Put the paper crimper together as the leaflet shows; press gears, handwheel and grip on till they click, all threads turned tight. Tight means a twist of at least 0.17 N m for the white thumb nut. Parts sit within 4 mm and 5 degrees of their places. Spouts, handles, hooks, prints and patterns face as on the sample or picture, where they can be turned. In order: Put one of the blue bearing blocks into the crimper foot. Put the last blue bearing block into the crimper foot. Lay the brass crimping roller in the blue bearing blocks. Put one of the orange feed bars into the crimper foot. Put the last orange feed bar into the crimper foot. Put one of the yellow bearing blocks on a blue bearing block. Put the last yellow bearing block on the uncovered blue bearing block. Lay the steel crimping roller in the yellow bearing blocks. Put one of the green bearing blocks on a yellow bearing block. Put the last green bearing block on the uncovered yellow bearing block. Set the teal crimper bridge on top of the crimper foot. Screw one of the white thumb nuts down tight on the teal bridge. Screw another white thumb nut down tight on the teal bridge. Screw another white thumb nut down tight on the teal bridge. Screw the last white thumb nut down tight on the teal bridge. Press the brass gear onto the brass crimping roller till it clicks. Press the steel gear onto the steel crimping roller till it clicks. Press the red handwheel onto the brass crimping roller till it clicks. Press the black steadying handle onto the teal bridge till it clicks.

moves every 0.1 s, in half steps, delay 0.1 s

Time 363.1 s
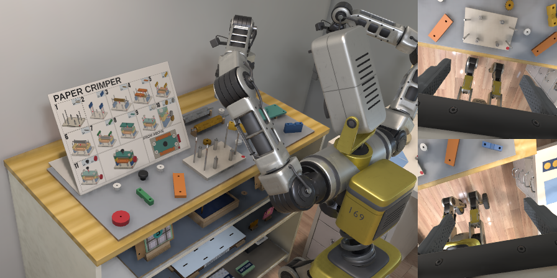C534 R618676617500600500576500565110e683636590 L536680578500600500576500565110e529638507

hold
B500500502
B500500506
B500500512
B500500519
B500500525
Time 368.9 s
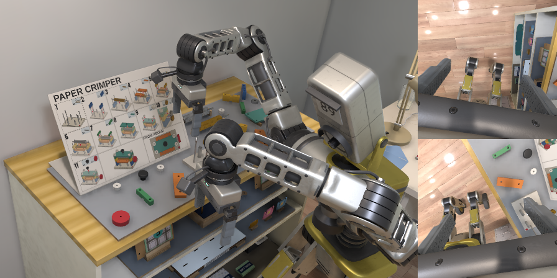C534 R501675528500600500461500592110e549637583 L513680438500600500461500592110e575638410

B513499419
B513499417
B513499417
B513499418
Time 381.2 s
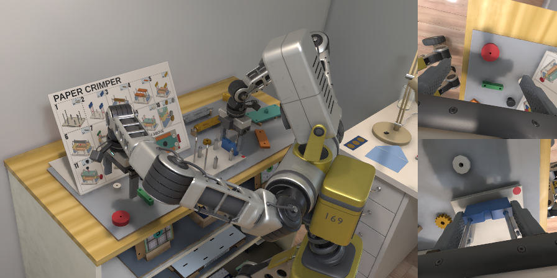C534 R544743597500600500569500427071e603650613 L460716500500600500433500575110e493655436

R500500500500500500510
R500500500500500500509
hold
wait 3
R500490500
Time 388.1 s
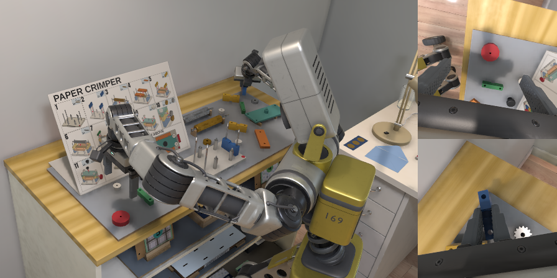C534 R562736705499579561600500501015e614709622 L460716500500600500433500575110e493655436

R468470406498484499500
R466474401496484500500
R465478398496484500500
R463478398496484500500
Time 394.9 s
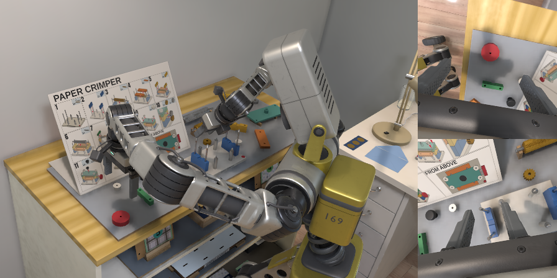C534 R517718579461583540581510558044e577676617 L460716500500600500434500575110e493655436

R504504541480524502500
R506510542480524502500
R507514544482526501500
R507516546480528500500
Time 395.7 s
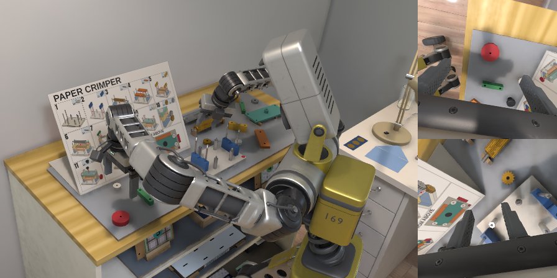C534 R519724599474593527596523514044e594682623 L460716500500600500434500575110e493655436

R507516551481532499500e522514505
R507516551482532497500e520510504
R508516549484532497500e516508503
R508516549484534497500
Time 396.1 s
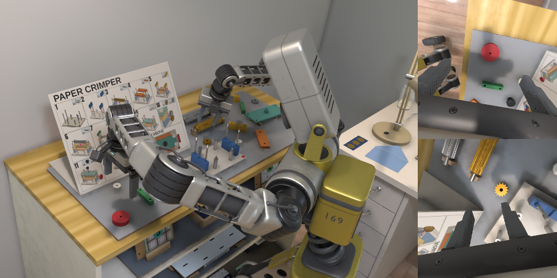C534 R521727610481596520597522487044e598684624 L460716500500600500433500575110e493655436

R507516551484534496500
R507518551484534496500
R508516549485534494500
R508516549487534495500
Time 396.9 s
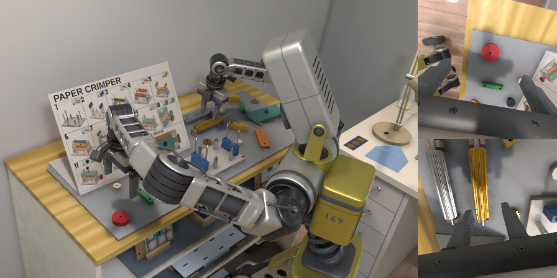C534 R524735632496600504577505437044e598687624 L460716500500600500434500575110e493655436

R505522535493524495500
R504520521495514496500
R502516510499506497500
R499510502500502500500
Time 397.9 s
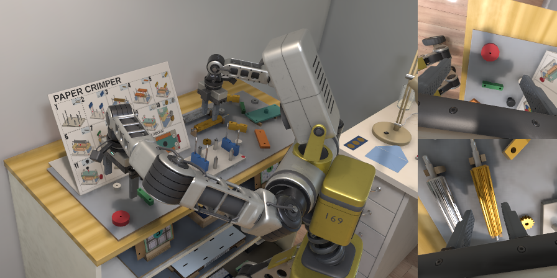C534 R525739637500600500569500427044e596689624 L460716500500600500434500575110e493655436

R503520499
R503526499
R501528498
R501528498
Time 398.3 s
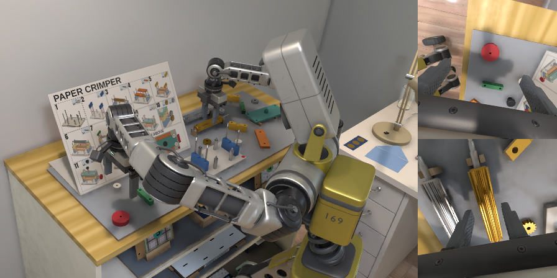C534 R525744636500600500569500427044e596691624 L460716500500600500434500575110e493655436

R500526500
R502522501
R500516500
R500508500
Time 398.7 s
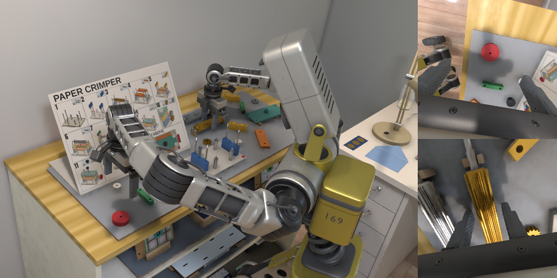C534 R525749636500600500569500427044e596692624 L460716500500600500434500575110e493655436

hold
hold
R500500500500500500460
R500500500500500500460
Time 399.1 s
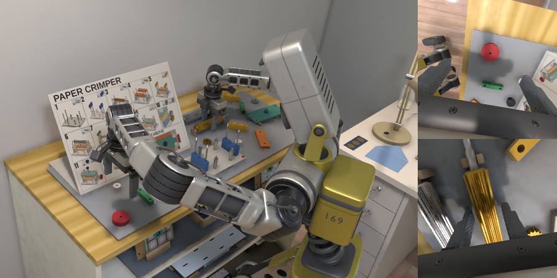C534 R525749636500600500569500427027e596692624 L460716500500600500434500575110e493655436

R500500500500500500473
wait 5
R500490500
R501478498
R498454488
R501438472
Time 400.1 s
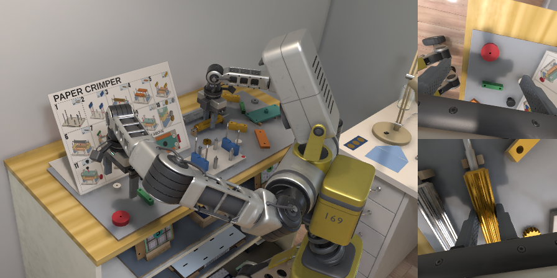C534 R525747636500600500569500427027e597691624 L460716500500600500434500575110e493655436

R504430450e511472500
R507432431e506472500
R508434419e504478500
R508436414e496480498
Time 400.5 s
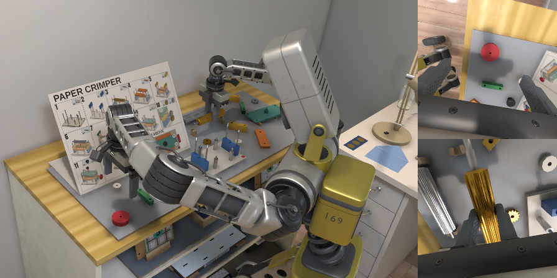C534 R526733624500600500569500427027e598686624 L460716500500600500434500575110e493655436

R509438412e494478498
R509442412
R508452410
R508466408
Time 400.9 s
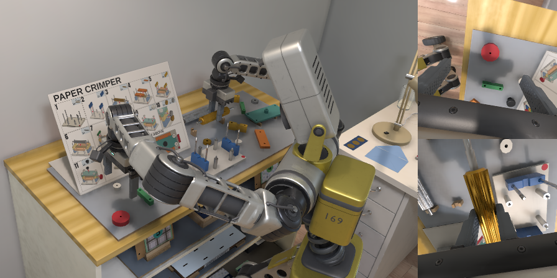C534 R528721605500600500569501427027e596682623 L460716500500600500434500575110e493655436

R509486411
R508504419
R504524443
R502540468
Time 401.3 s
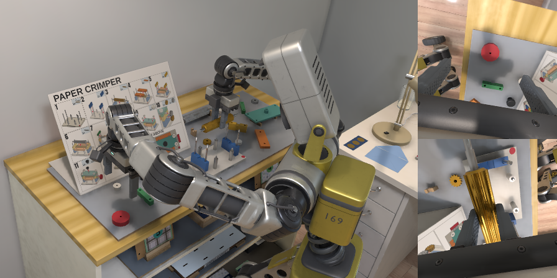C534 R530721586500600501569501427027e591681622 L460716500500600500434500575110e493655436

R501550487
R502550496
R500536500
R500522500e504504502
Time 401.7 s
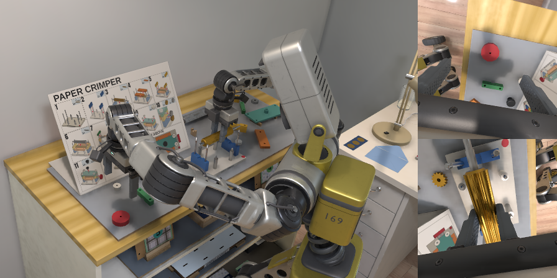C534 R530731585500600500569500427027e591686623 L460716500500600500434500575110e493655436

R500508500e504500502
Re502498501
R500496500
hold
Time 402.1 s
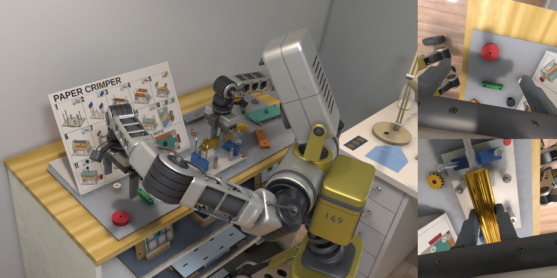C534 R530734585500600500569500427027e591686623 L460716500500600500434500575110e493655436

R500498500
R502504501
R503512499
R503520499
R502524501
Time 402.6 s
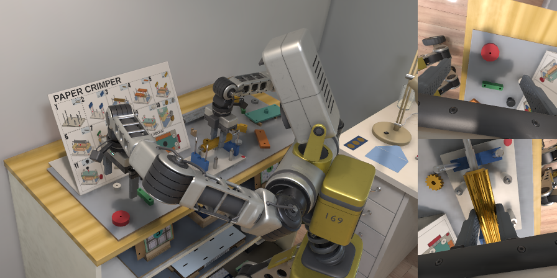C534 R531737585500600500569500427027e592687623 L460716500500600500434500575110e493655436

R502520501
R500516500
R500512500
R500506500
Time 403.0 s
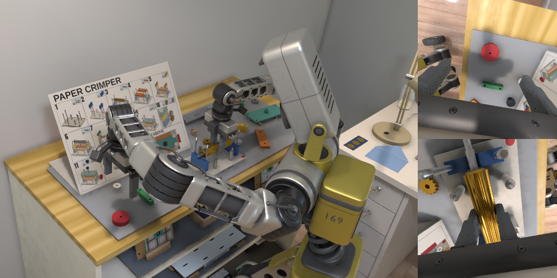C534 R531742585500600500569500427027e592689623 L460716500500600500433500575110e493655436

R501500498
R501498498
hold
hold
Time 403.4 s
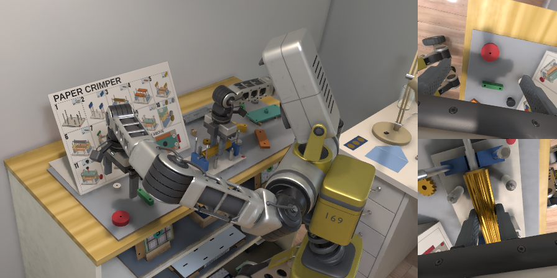C534 R531742585500600500569500427027e592689623 L460716500500600500433500575110e493655436

R500500500500500500510
R500500500500500500509
R500500500
hold
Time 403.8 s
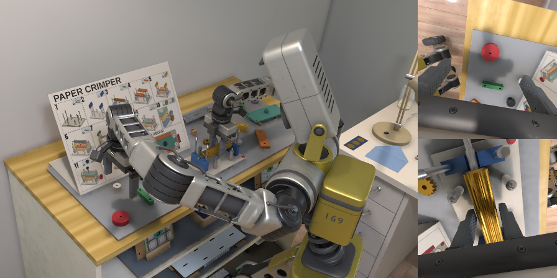C534 R531742585500600500569500427036e592689623 L460716500500600500434500575110e493655436

hold
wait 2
R500490500
R500476500
R497458497500498500500
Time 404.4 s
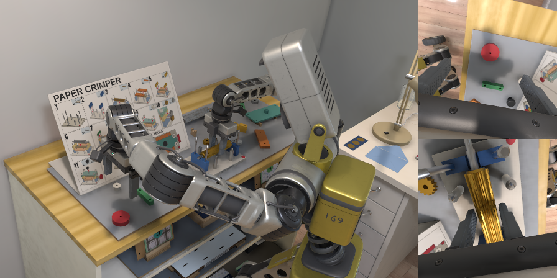C534 R531739585500600500569500428036e592688623 L460716500500600500434500575110e493655436

R491444490500494500500
R481434477500484500500e468464489
R472430464500476500517e456464486
R464438457500470500500e444470479
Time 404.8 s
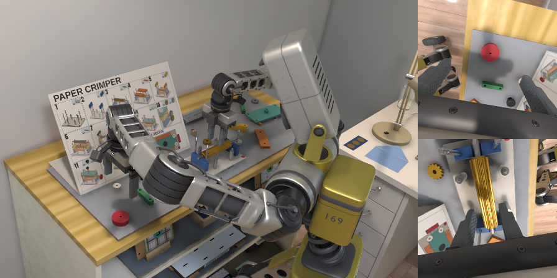C534 R527726580500600500576500435036e586682621 L460716500500600500434500575110e493655436

R460452451500464500500
R460472451500464500500
R460490451500466500500
R460502451500466500500
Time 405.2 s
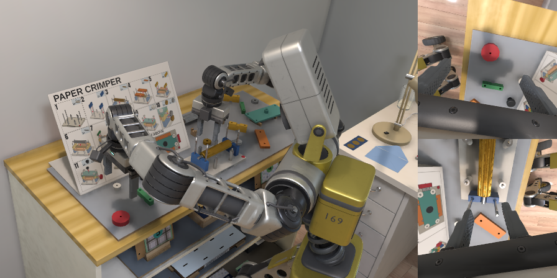C534 R517719568500600500592500461053e572678615 L460716500500600500434500575110e493655436

R460510451500464500500
R460526451500464500500
R459542448500464500500
R457554447499464502500
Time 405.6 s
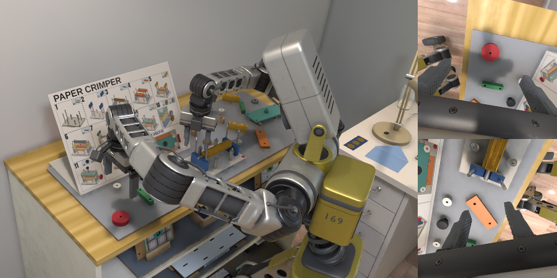C534 R508726557500600500599500487053e561681607 L460716500500600500434500575110e493655436

R459560448499464502500
R465558455500468500500
R472554464500474500500
R481540479499484502500
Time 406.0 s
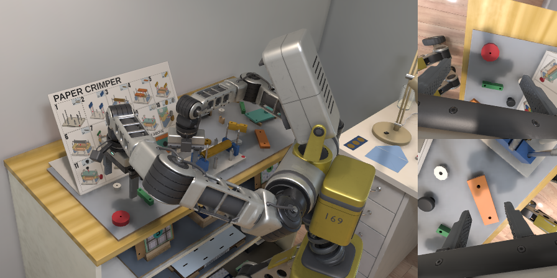C534 R501738548500600500600500510053e552687600 L460716500500600500434500575110e493655436

R491524490
R499510497
R500502500500500500500
R500500500
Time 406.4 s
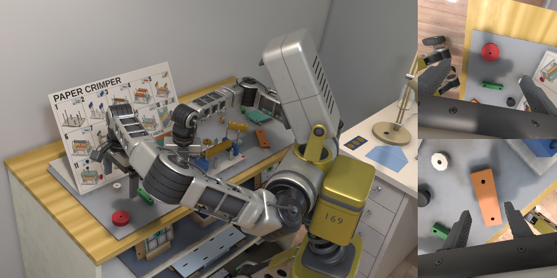C534 R500740547500600500599500511053e551688599 L460716500500600500434500575110e493655436

hold
R500502500
R500512500
R502526501
R504538502
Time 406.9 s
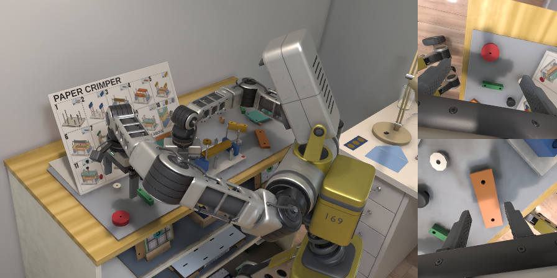C534 R500743547500600500599500511053e551690599 L460716500500600500434500575110e493655436

R504542502
R500534500
R500524500500498500500
R500512500
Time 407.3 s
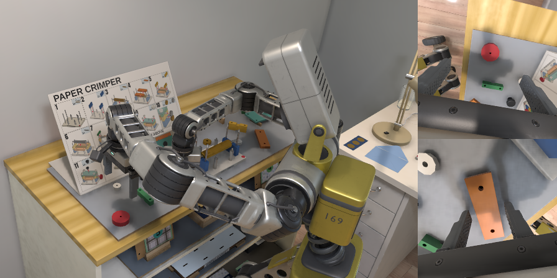C534 R501751547500600500599500512053e551694599 L460716500500600500433500575110e493655436

R500502500500500500500
hold
R500500500500500500460
R500500500500500500460
R500500500500500500460
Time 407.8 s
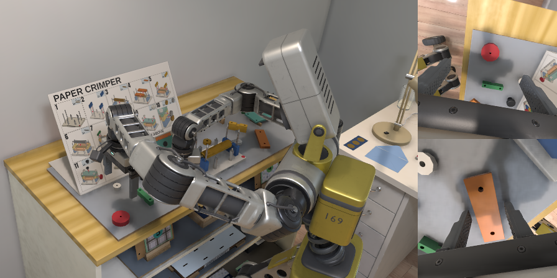C534 R501751547500600500599500512036e551694599 L460716500500600500433500575110e493655436

R500500500500500500490
R500500500500500500490
R500500500500500500490
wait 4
R500490500
R502476501
R503454508500506500500
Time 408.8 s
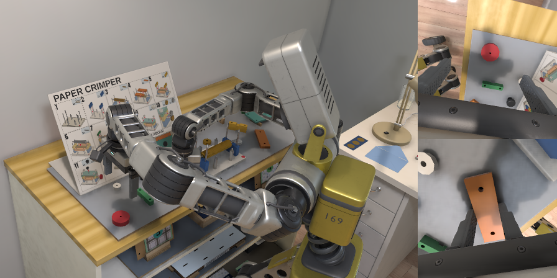C534 R501749547500600500599500512036e551693599 L460716500500600500434500575110e493655436

R506436516500510500500
R513420525500514500500
R518414534500520500500e524448521
R519412536500522500500e529448523
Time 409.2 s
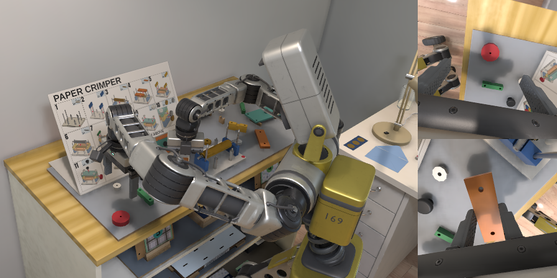C534 R504732552500600500600500500036e555684603 L460716500500600500434500575110e493655436

R520418539500524500500e528460521
R523438544501526498500
R525458549501530498500
R527478555500532500500
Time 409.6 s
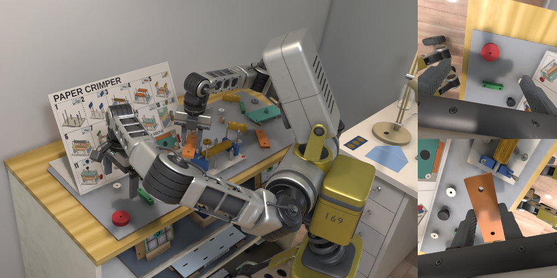C534 R509718563500600500597500477036e562677608 L460716500500600500433500575110e493655436

R530494558500534500500
R532500559500536500500
R532500559500536500500
R530500558500534500500
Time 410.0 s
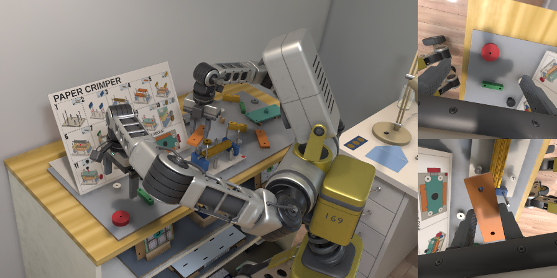C534 R515717575500600500589500455036e573678615 L460716500500600500434500575110e493655436

R530500558500534500500
R530504558500534500500
R528512553501532498500
R522530542501526498500
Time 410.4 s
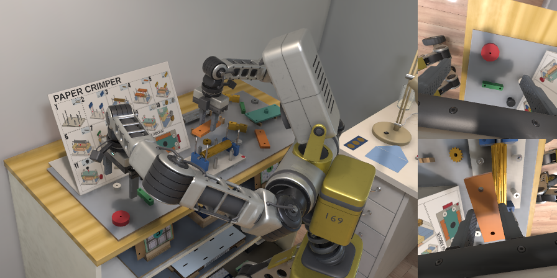C534 R522719588500600500573500432036e584680620 L460716500500600500434500575110e493655436

R515544530500518500500
R508542516500510500500
R504528506
R500514500
